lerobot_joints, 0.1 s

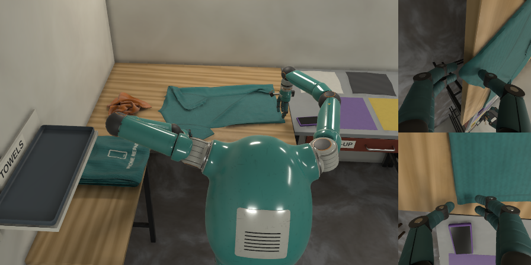R joints 115 45 -85 54 100 -85 26, 662 -173 859, 0 0 -100, 99 13 0, 38, tips 0 -28 146, 12 27 147, -12 27 147. L joints 68 107 -71 139 37 -29 -99, 443 292 801, 57 -27 -78, 81 0 59, 39, tips 0 34 145, 12 -21 147, -12 -23 147. Torso joints 384. Base. Camera -1024 170 2074, 77 4 -63, 6 -100 0
{"right_j1.pos": 115.4, "right_j2.pos": 45.0, "right_j3.pos": -85.3, "right_j4.pos": 54.1, "right_j5.pos": 100.4, "right_j6.pos": -85.3, "right_j7.pos": 26.1, "right_grip.pos": 30, "right_thumb_x.pos": 0.0, "right_thumb_y.pos": -27.9, "right_thumb_z.pos": 145.5, "right_index_x.pos": 11.5, "right_index_y.pos": 26.9, "right_index_z.pos": 146.9, "right_middle_x.pos": -11.5, "right_middle_y.pos": 27.0, "right_middle_z.pos": 146.8, "left_j1.pos": 67.9, "left_j2.pos": 107.5, "left_j3.pos": -71.3, "left_j4.pos": 139.0, "left_j5.pos": 36.6, "left_j6.pos": -29.4, "left_j7.pos": -98.6, "left_grip.pos": 31, "left_thumb_x.pos": 0.0, "left_thumb_y.pos": 34.1, "left_thumb_z.pos": 145.2, "left_index_x.pos": 11.5, "left_index_y.pos": -21.3, "left_index_z.pos": 146.9, "left_middle_x.pos": -11.5, "left_middle_y.pos": -22.7, "left_middle_z.pos": 146.5, "t1.pos": 384.5, "forward.pos": 0.0, "left.pos": 0.0, "turn_left.pos": 0.0}

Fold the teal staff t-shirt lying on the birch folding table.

{"right_j1.pos": 115.4, "right_j2.pos": 45.0, "right_j3.pos": -85.3, "right_j4.pos": 54.1, "right_j5.pos": 100.4, "right_j6.pos": -85.2, "right_j7.pos": 26.1, "right_grip.pos": 30, "right_thumb_x.pos": 0.0, "right_thumb_y.pos": -28.0, "right_thumb_z.pos": 145.5, "right_index_x.pos": 11.5, "right_index_y.pos": 26.6, "right_index_z.pos": 146.8, "right_middle_x.pos": -11.5, "right_middle_y.pos": 26.7, "right_middle_z.pos": 146.7, "left_j1.pos": 68.5, "left_j2.pos": 107.8, "left_j3.pos": -71.0, "left_j4.pos": 138.9, "left_j5.pos": 38.4, "left_j6.pos": -29.4, "left_j7.pos": -99.8, "left_grip.pos": 28, "left_thumb_x.pos": 0.0, "left_thumb_y.pos": 34.7, "left_thumb_z.pos": 145.5, "left_index_x.pos": 11.5, "left_index_y.pos": -15.3, "left_index_z.pos": 146.9, "left_middle_x.pos": -11.5, "left_middle_y.pos": -17.7, "left_middle_z.pos": 146.5, "t1.pos": 384.5, "forward.pos": 0.0, "left.pos": 0.0, "turn_left.pos": 0.0}
